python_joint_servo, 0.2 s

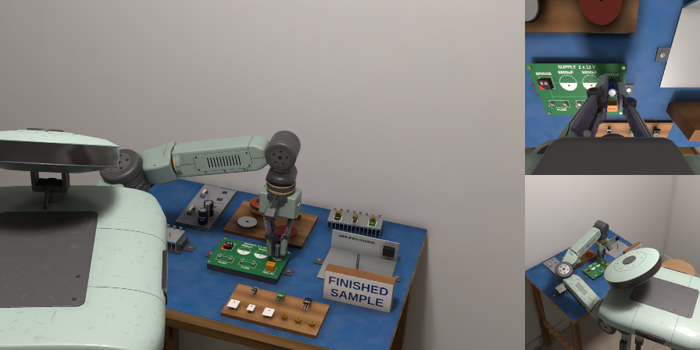R joints 11 109 75 90 70 104 97, 485 -442 52, 0 0 -100, -40 -92 0, 13. Torso joints 456. Base. Camera -1176 -224 1157, 87 -9 -48, -8 -100 4
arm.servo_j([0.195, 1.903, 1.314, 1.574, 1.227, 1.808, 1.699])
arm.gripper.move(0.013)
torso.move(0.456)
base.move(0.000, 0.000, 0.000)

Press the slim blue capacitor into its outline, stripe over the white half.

arm.servo_j([0.195, 1.902, 1.313, 1.576, 1.228, 1.807, 1.696])
arm.gripper.move(0.000)
